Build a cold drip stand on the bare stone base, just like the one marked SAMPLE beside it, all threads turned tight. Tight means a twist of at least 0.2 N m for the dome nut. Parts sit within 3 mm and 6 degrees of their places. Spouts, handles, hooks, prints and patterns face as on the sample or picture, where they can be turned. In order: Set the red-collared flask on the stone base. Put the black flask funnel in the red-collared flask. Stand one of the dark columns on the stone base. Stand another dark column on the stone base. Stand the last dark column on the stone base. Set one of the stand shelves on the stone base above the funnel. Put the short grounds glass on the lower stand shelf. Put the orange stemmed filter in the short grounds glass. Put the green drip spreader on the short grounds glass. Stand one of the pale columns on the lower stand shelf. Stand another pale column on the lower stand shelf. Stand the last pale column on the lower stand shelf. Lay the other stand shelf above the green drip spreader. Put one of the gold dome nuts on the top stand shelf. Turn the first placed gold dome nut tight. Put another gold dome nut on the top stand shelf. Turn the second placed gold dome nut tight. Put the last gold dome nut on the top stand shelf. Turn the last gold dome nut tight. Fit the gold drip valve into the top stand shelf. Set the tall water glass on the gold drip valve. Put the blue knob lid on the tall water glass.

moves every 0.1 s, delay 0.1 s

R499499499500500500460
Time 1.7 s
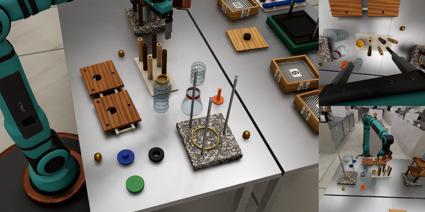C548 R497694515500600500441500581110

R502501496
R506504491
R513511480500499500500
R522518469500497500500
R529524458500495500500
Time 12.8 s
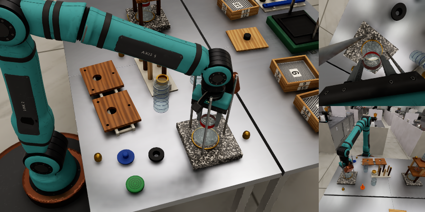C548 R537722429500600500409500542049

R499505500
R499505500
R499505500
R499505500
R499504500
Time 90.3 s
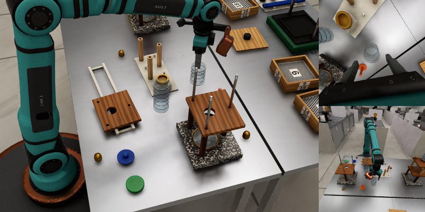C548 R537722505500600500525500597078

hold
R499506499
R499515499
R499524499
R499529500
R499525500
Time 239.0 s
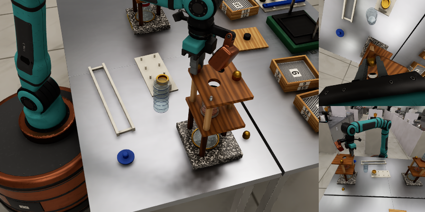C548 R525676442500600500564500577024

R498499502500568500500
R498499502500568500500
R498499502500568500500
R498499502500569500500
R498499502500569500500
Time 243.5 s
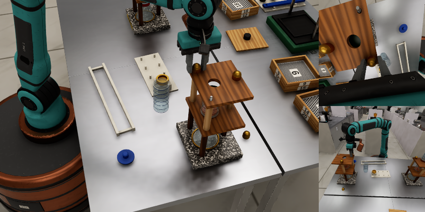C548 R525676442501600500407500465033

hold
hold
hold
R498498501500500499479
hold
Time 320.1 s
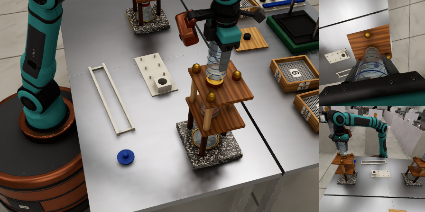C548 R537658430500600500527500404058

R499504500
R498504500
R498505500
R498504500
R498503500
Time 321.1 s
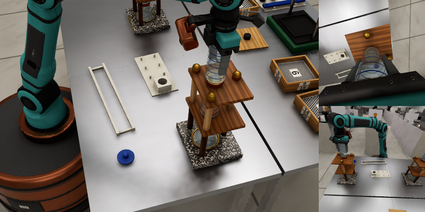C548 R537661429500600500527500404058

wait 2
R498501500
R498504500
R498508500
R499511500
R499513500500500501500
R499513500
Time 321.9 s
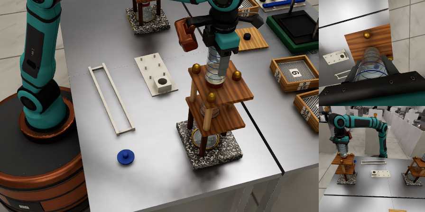C548 R537663429501600500527500404058

R499514500
R499516500
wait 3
R499515500
R499511500
R499507500
R499503500
R498500500
R498499500
hold
hold
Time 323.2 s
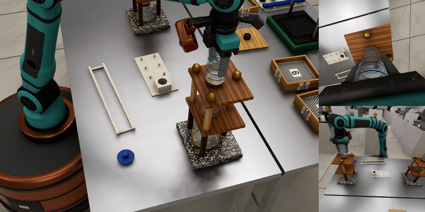C548 R537663429500600500527500404058

hold
hold
R498500500500500500516
hold
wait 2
R499494501
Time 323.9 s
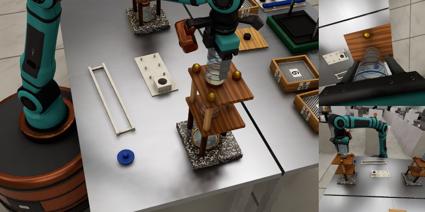C548 R537663429500600500527500404074

R499487501
R499475500
R499460500
R498451500
R498448500
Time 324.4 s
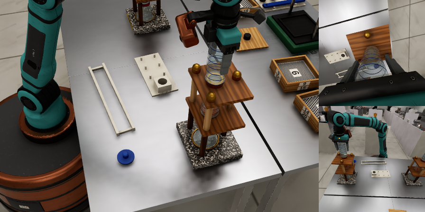C548 R537657429500600500527500404074

R496455500
R493466499
R485483498500500500464
R475501495
R464518492
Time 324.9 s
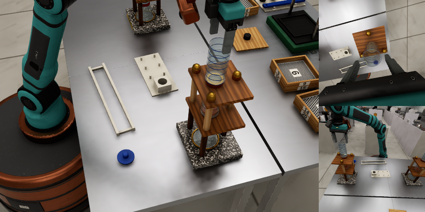C548 R536641429500600500527500404063

R455531490
R451543489
R452559487
R455572487
R460580487
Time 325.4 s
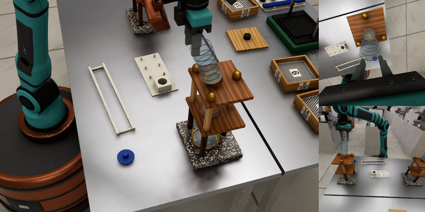C548 R516645425503600498527498404038

R503501500500500500500
R503502500
hold
R501504501500500500500
hold
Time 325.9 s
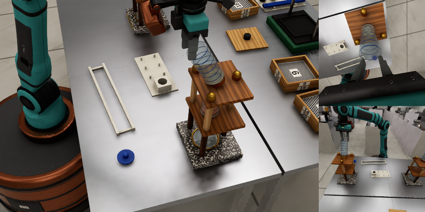C548 R517646425502600499527498404038

R501503501
R500502501
hold
R499501500
R499500500
R498499500
R498498500
R499498500
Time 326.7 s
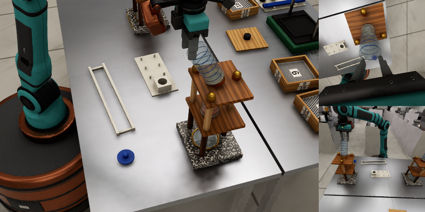C548 R517646425501600499527499404038

R502497501
R504496501
R505496502
R505496502
R505496502
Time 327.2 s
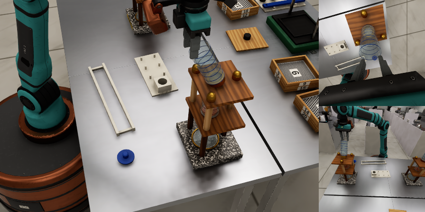C548 R518645425501600499527499404038

R505496502
R505496501
R505497501
R506497501
R506497502
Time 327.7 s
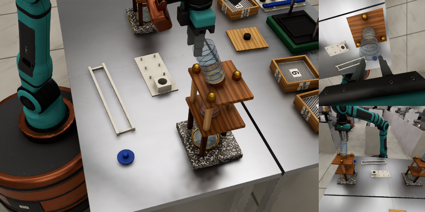C548 R521644426501600499527499404038

R506497502
R505498502
R505498502
R504499501
hold
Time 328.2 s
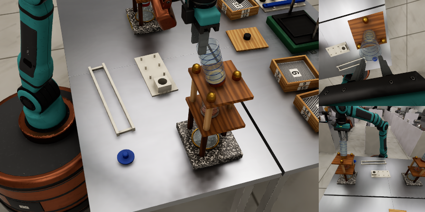C548 R523643426501600499527499404038

hold
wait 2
R500499500
R499497500
R499495500
R497494500499500499540
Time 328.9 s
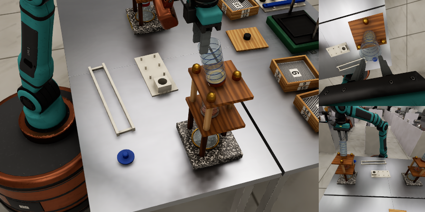C548 R524642426501600499527499404038

R497492500500500499540
R497492500500500500540
R498494500500500500521
hold
hold
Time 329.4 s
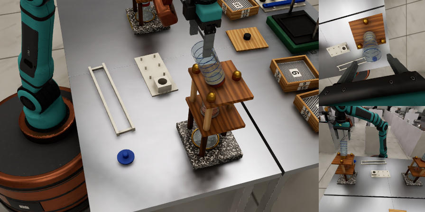C548 R524640426502600499527499404084

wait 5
R498499500
R497499500
hold
hold
hold
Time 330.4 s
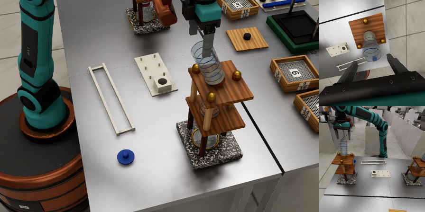C548 R523640426502600499527498404084

hold
R500503500501500498500
R501507500501500495500
R503513501503501490500
R504516501504501486500
R506518502506501482500
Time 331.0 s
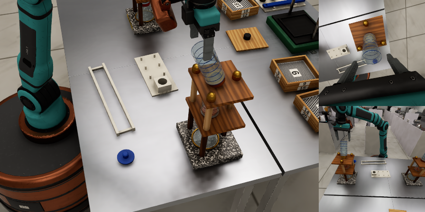C548 R524643426508600501527499404084

R508519501507500479500
R509519502507500479500
R509518502506500481500
R509520503504501486500
R510522503502501491500
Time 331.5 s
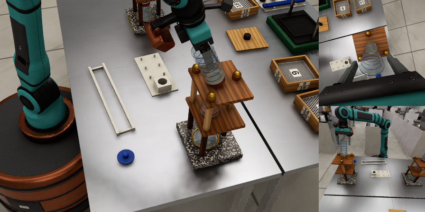C548 R528652427534594509526500403084

R509521503501500495500
R507517503
R503511502
R501504501
hold
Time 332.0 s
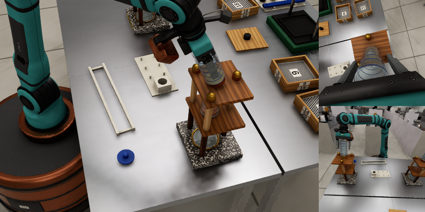C548 R532660428540591511526500403084

hold
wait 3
R498499501500500500462
hold
hold
R499498500
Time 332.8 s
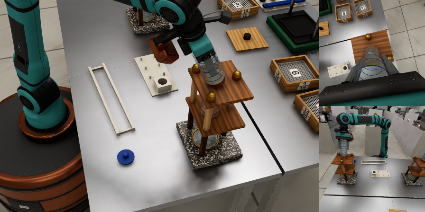C548 R532660428540591511526500403058

hold
hold
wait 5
R499498500499501501500
R500496501499501503500
R501495501498501506500
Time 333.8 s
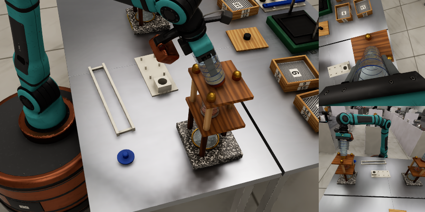C548 R532660428539592510526500403058

R503493501497500510500
R504492502496500512500
R505492502496500514500
R506492503496500515500
R506491503496500516500
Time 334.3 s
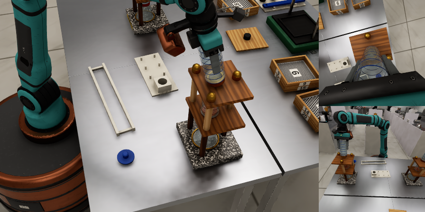C548 R534658428524597506525500403058

R506492502496500515500
R505494502496500514500
R504496502497500512500
R502497502498500509500
hold
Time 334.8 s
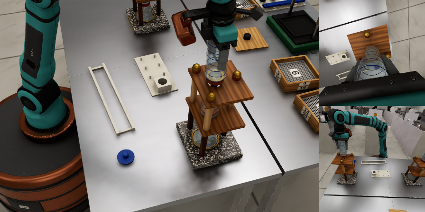C548 R537656429503600501525500403058

R499497500
hold
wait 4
R499498500
R499499500
R499501500
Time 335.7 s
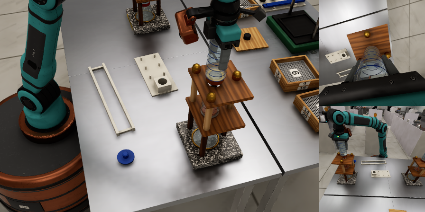C548 R537656429500600500525500403058

R499503501
R499504501
R498505501
R498504500
R498503500
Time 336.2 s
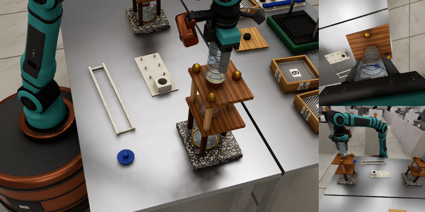C548 R537659429500600500525500403058

R498501500
hold
hold
hold
R499500500500500500520
hold
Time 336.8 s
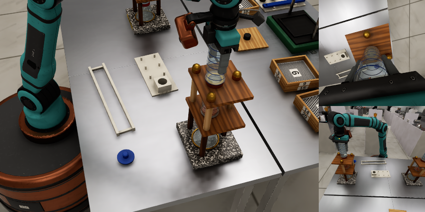C548 R537660429500600500525500403058

hold
hold
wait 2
R498494500
R498487500
R498473500
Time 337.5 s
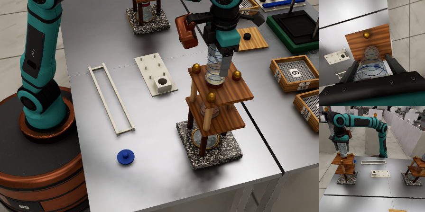C548 R537660429500600500525500403078

R498457501
R499446501
R499443501
R496451499
R490463498
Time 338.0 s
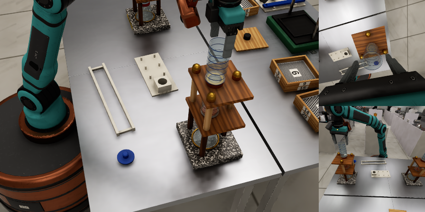C548 R537642429500600500525500403078

R479483496
R467504493
R456523491
R449536489
R446544488
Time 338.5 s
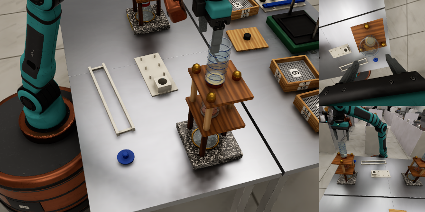C548 R527640427500600500525500403078

R445547488
R444548488
R444548488
R443548488500499501460
R444548488
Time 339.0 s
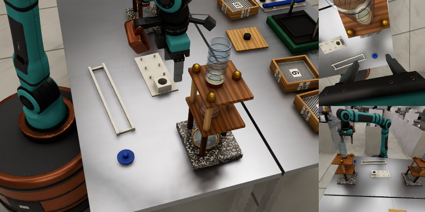C548 R505660422501600500525500403078

R444547487
R444547487499500500500
R445549488
R447551489
R454555490
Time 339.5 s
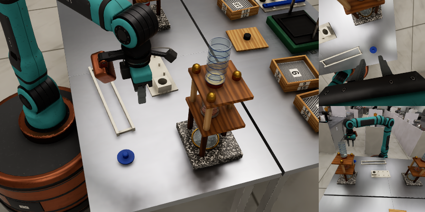C548 R482681417501600500526500403038

R462560491
R473565494
R484570497
R492572499
R496572500
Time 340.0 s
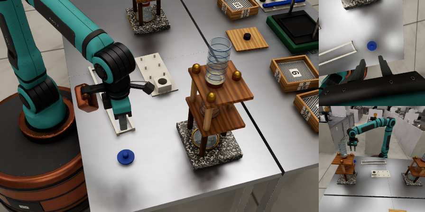C548 R470707414500600500526500403038

R498567500500499500500
R498559500
R499547500
R498534500
R499521501
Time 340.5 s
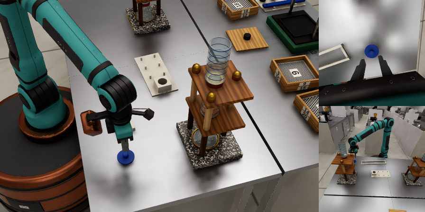C548 R470733414500600500527500404038

hold
R499503501
hold
hold
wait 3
R499506500
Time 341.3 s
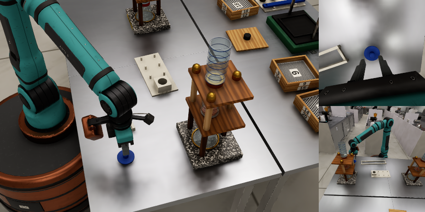C548 R470737414500600500527500404038

R499514499
R499523499
R499526500
R499523500
R499518501
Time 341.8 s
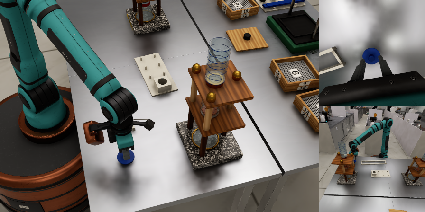C548 R470744414500600500527500404038

R499510500
hold
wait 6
R500499500
hold
hold
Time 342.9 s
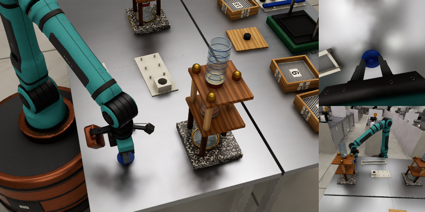C548 R470748414500600500527500404038

R499499500500500500471
hold
hold
hold
R499495500
R499487501
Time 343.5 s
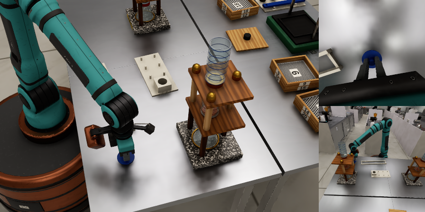C548 R470748414500600500527500404018

R499473501
R499457501
R499442500
R499433500
R499428500
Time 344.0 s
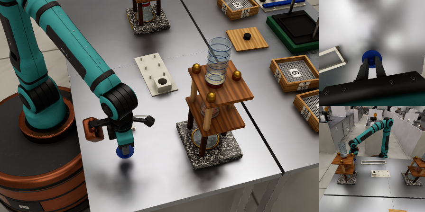C548 R470739414500600500527500404018

R499426500
R499425500
R499425500
R499425500
R501425500
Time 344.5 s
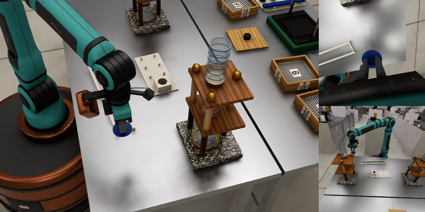C548 R470707414500600500527500404018

R504426501
R508426503
R514428504
R521430506
R529433507
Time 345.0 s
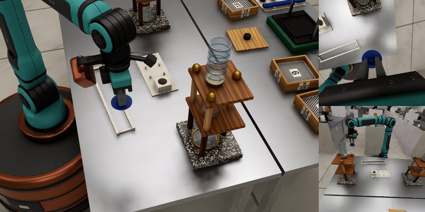C548 R472677414500600500527500404018

R537438509
R544443511
R550449512
R556455513
R561462514
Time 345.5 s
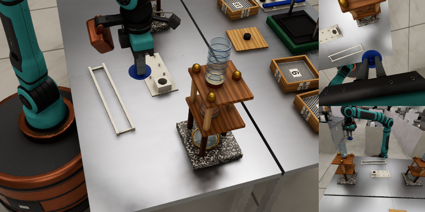C548 R488652418500600500527500404018

R564467515
R567472516
R567475516
R567477516
R563481515
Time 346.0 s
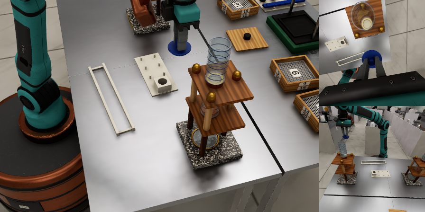C548 R513638424500600500527500404018

R557487514
R545495512
R531502508
R518505505
R508504502
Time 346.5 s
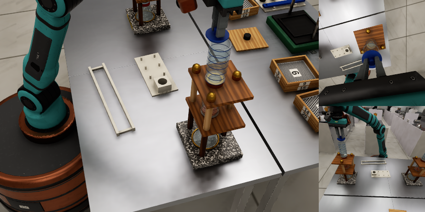C548 R535633429500600500527500404018

hold
hold
hold
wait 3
R498500500
R498502501
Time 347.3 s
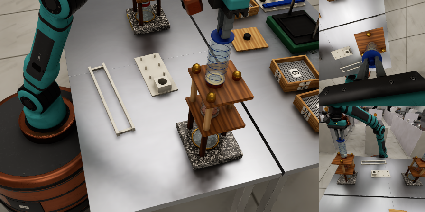C548 R538635429500600500527500404018

R497504501
R497505501
R498505501
R498505500
R498506500
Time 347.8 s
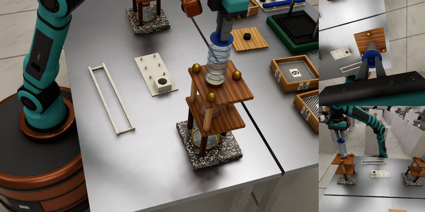C548 R538637429500600500527500404018

R498506500
R498505501
R498505501
R498504501
R498502500
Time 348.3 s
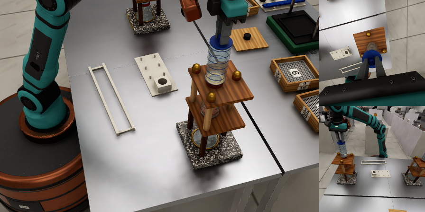C548 R538640430500600500527500404018

hold
hold
R499500500500500500528
hold
hold
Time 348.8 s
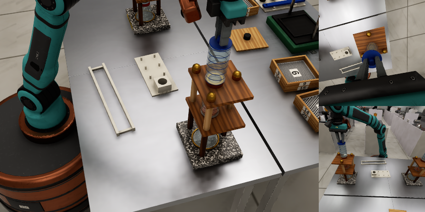C548 R537640430500600500527500404020

hold
R498497500
R498491500
R498484500
R494477499
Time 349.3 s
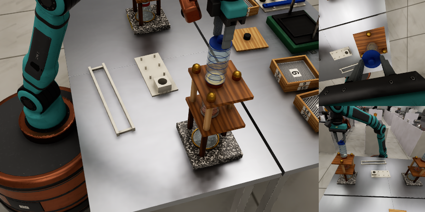C548 R538640429500600500527500404046

R486474497
R470477492
R454483487
R440488484
R435492483
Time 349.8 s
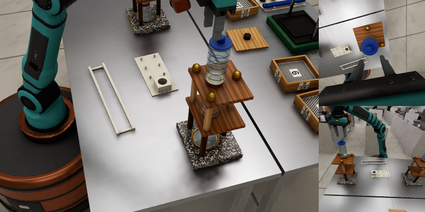C548 R528631427500600500527500404046

R439495484
R448496486
R461497490
R472497493
R483498496
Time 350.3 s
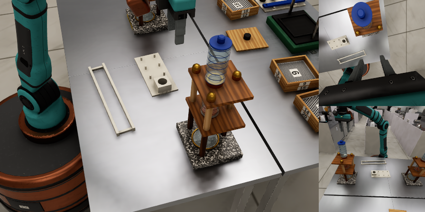C548 R507630421501600500527500404046

hold
hold
hold
hold
hold
